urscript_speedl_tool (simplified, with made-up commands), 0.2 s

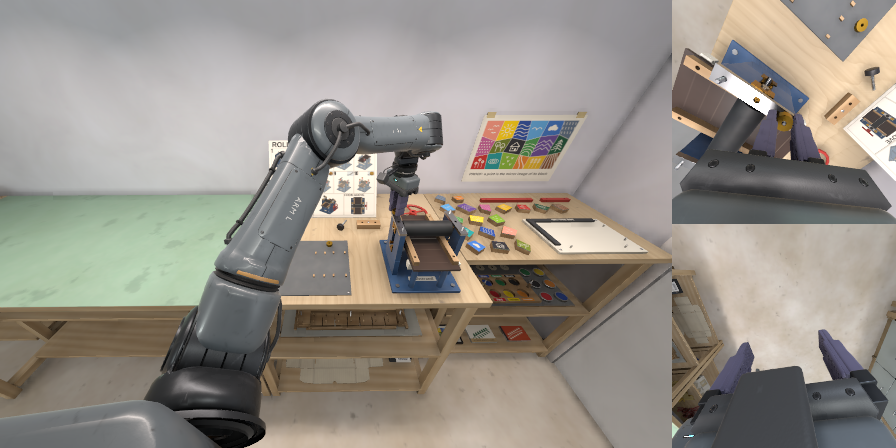R 298 343 -384, 0 100 0, 12 0 -99, 94. L 194 400 621, 0 100 0, -45 0 89, 22. Base. Head 83 36. Camera 602, 0 59 80, 100 0 0

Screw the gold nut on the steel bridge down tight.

right: speedl(in_tool([0.000, 0.000, 0.000, 0.00, 0.00, 0.00]), a=5)
right: rq_move(0)
left: speedl(in_tool([0.000, 0.000, 0.000, -0.01, 0.01, 2.03]), a=5)
left: rq_move(254)
set_base([0.000, 0.000, 0.00])
set_head([0.00, 0.00])
